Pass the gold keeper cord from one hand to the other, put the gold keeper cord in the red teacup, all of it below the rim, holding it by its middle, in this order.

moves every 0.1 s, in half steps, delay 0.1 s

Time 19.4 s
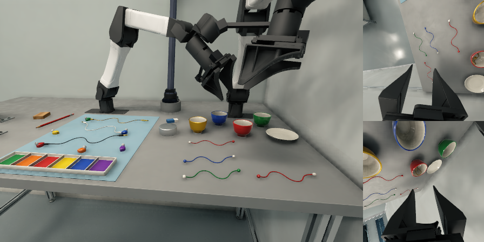C521 R534534398563571468575456550045 L532518351473593474550536579050

hold
hold
hold
hold
hold
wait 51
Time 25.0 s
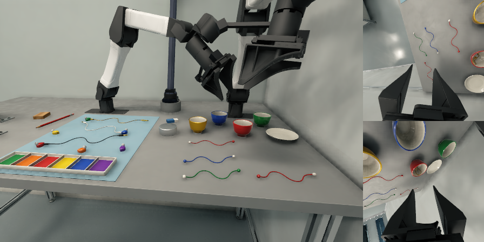C521 R534534398563571468575456550045 L532518351473593474550536579050

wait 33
R506488498487486503496
R511494494478476507490
R519502492472470510500
R524518491473470514493
R524532491475468517500
R519536492477470519494
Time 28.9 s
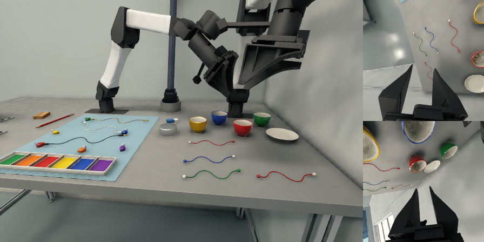C521 R536533397565569468566470569028 L532518351473593474550536579050

R515536493477470519500
R518532493475470517494
R519530492475468517500
R519530492475470517484
R518532491475470517500
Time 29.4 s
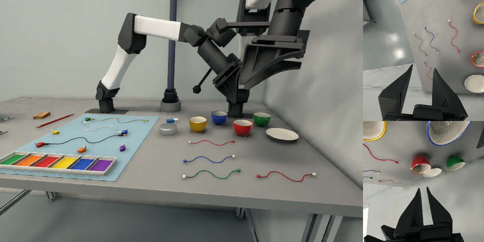C521 R541540395564571470545496589005 L532518351473593474550536579050

R517532492475470517500
R517534492477470519500
R515534490475470520500
R515534490474468518500
R514532489475468517500
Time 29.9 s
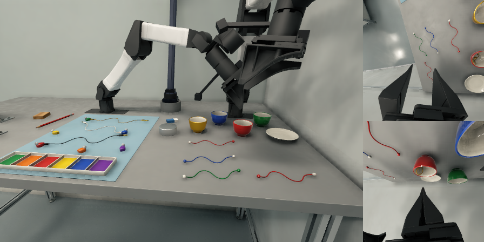C521 R545544392563572471524518595000 L532518351473593474550536579050

R514532489475470517500
R515532490475470517500
R514532492475470517500
R515532490475470517500
R514532489474470518500
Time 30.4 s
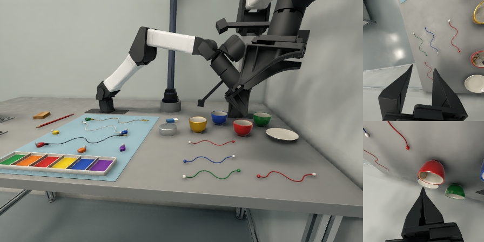C521 R549550389562573472493541591000 L532518351473593474550536579050

R513530490474470518500
R509528493477470519500
R508524494478472517500
R505520496484482512500
hold
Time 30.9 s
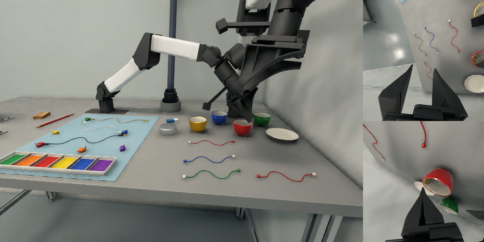C521 R551553387560575471468555577000 L532518351473593474550536579050

hold
hold
R498524501499498506500
R498530501
R500534503499500506500
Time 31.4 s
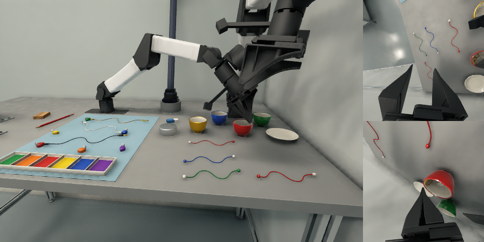C521 R551554386560575471465557574000 L532518351473593474550536579050

R498536501501500507500
R497538500
R497536502501500507500
hold
hold
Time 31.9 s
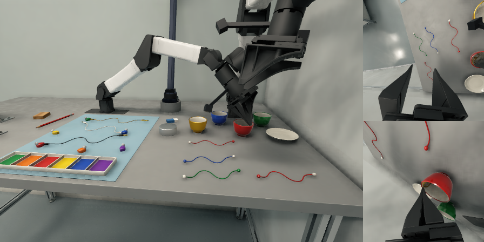C521 R551556386559575471464557574000 L532518351473593474550536579050

hold
R496512501501500504500
R497496502500500503500
R498488507498498501500
R497482502
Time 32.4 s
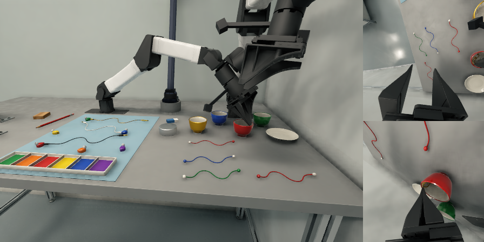C521 R551555386559576471464557574000 L532518351473593474550536579050

R495482504498500501500
R497484505
R498490504498500501500
R500502503500500503500
R498506504
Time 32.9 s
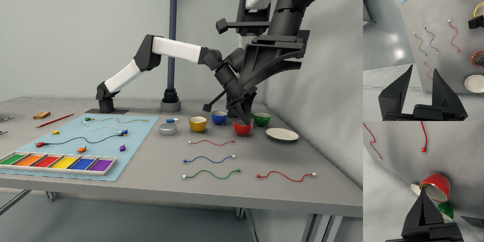C521 R550556387557577471463555575000 L532518351473593474550536579050

R500510503500500503500
R500512503
hold
hold
hold
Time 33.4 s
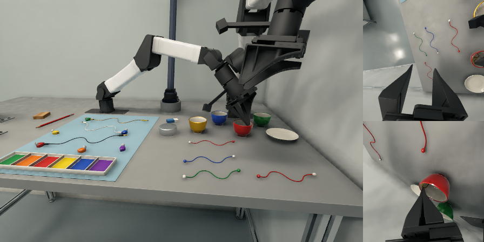C521 R550556387557577471463555575000 L532518351473593474550536579050

hold
R498518501
R496524501499502506500
R496530501
R494534499501500507500
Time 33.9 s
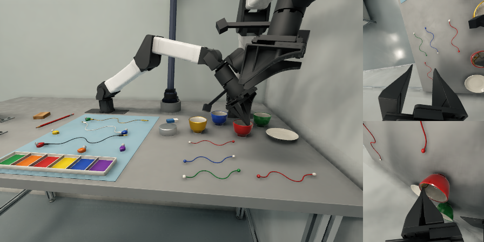C521 R550556387556577471463555574000 L532518351473593474550536578050

R494538502
R497540505502500509500
R494540502
R496536501
hold
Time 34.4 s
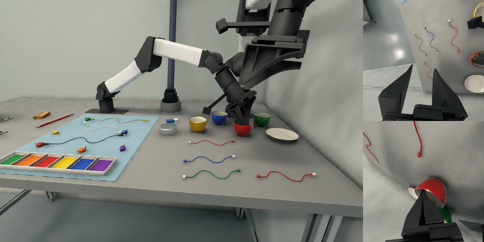C521 R550560387555579471461554575000 L532518351473593474550536578050

hold
hold
hold
hold
hold
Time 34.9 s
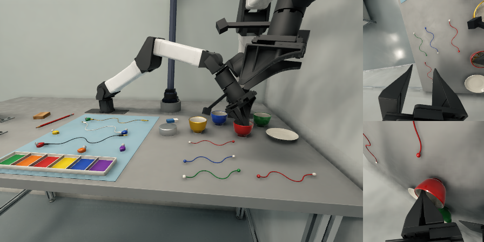C521 R550560387555579471461554575000 L532518351473593474550536578050

R498526507501500504500
R499526511502498506500
R501524514
R501514517501498504500
R495488517500498503500
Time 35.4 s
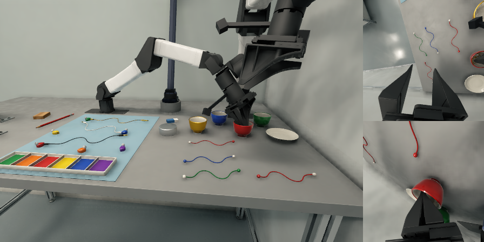C521 R550561389554579472460553575000 L532518351473593474550536578050

R482464517
R465428517
R453394515498500501530
R449378513
R446386512498500497540
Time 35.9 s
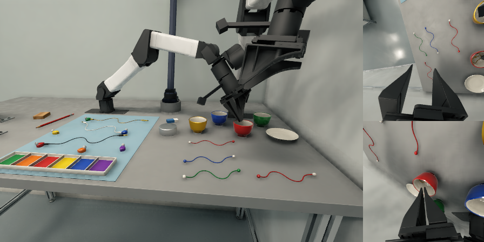C521 R544551391552581473458551575017 L532518351473593474550536578050

R445408508499500498522
R447434504
R458464502
hold
R486490501
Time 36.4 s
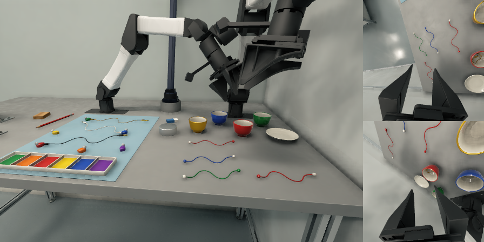C521 R534535393553580472460553575050 L532518351473593474550536578050

hold
hold
hold
hold
hold
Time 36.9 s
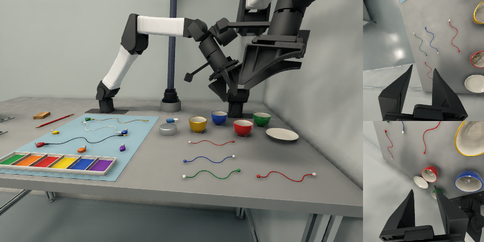C521 R534535393553580473459552575050 L532518351473593474550536578050

hold
hold
hold
hold
hold
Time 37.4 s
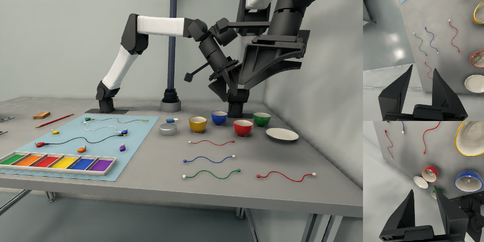C521 R534535393553580473459552575050 L532518351473593474550536578050

hold
hold
hold
hold
hold
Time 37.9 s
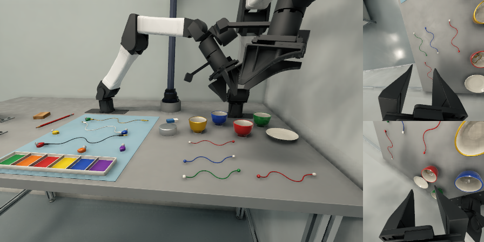C521 R534535393553580473459552575050 L532518351473593474550536578050

hold
hold
hold
hold
hold
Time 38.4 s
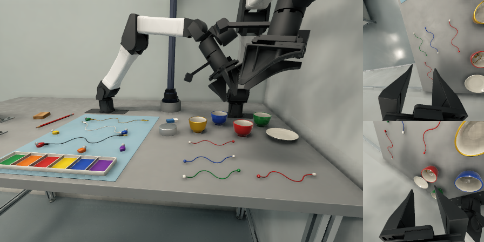C521 R534535393553580473459552575050 L532518351473593474550536578050

done
